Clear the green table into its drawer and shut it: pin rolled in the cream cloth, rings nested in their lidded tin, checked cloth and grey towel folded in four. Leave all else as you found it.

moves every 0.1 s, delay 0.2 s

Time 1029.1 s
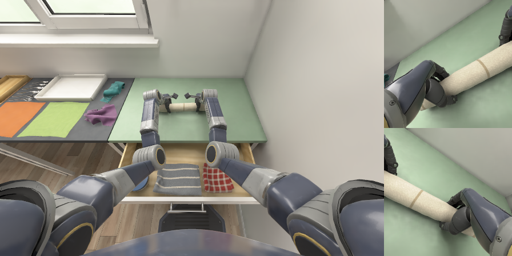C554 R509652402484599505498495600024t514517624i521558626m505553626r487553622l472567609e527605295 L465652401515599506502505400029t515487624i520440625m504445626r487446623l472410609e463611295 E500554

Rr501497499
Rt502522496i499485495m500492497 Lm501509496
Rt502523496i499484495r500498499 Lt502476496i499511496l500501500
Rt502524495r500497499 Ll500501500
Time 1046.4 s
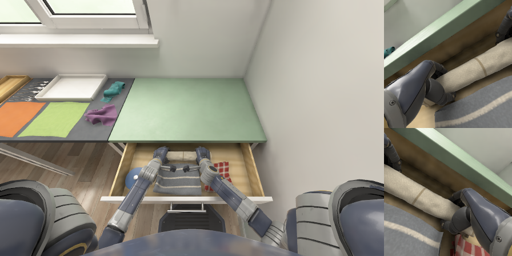C554 R509687330485596524501476597036t515521623i521573626m504573625r487573621l473574609e569630234 L464687331515596524499524403037t515479624i521426626m504428625r488427621l472425609e433627220 E500554

Rt500497500 Lt500504500i500498500
Rt500498500i500502500m500502500 Lt500504500i501499500r500498500
hold
Rt500498500i500502500m500503500r500503500l500502500 L500499499t500505500i500499500m500498500r500498500l500497500
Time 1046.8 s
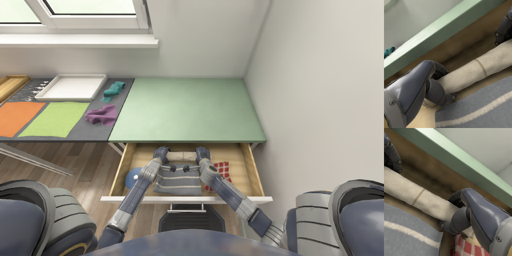C554 R509687330485596524501476597044t515517624i521576625m504576625r487576621l472579609e569630235 L464687331515596524499524403044t515483624i521423625m504424625r488423621l472422610e432627220 E500554

R500499499m500502500
Rt500495501i500503500m500503500r500504500l500503500 Lt500506500i500497500m500497500r500497500l500496500
hold
R501499499t500497500l500502500 L500499499r500498500
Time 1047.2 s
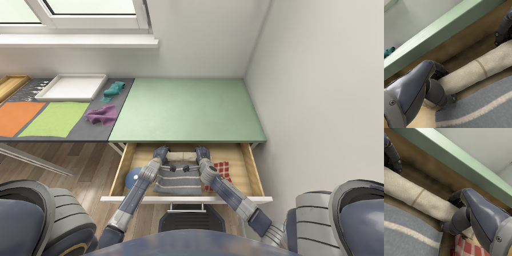C554 R509687330485596524501476597047t515516624i521578625m504578625r487579621l472581609e569630235 L464687331515596524499524403049t515486624i521422625m504422625r488421621l472419610e432627220 E500554

R501499499
Rt500496500i500502500m500503500r500502500l500502500 Lt500504500i500498500m500497500r500497500l500498500
Rl500502500 Lr500498500
Rt500499500i500502500m500502500 L500499499i500498500m500498500
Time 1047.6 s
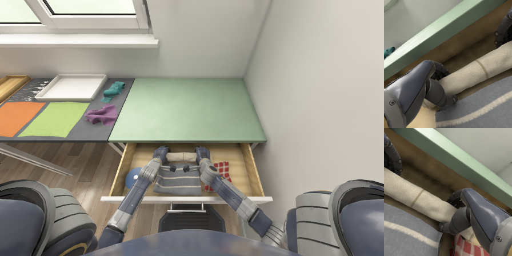C554 R509687330485596524501476597052t515513624i521580625m504580625r487581621l472583609e569630235 L464687331515596524499524403054t515489624i521420625m504420625r488419621l472417610e432627220 E500554

hold
Rt500498500i500503500m500502500r500502500l500502500 Lt499503500i500497500m500498500r500498500l500498500
R500499499t500497500
hold
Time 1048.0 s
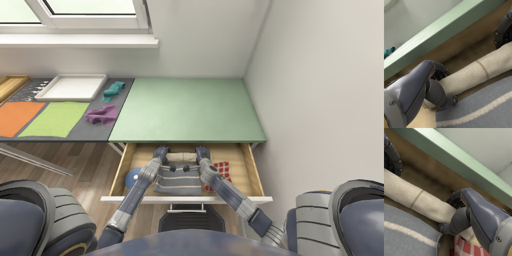C554 R509687330485596524501476597056t515511624i521582625m504582625r487582621l472585609e569630235 L464687330515596524499524403058t515491624i521418625m504418625r488417621l472415610e432627220 E500554

L500499499
R500499500t500498500i500501500m500501500r500502500l500501500 Lt500503500i500499500m500499500r500498500l500499500
Lt500502501
Rm500501500 Lt500500501
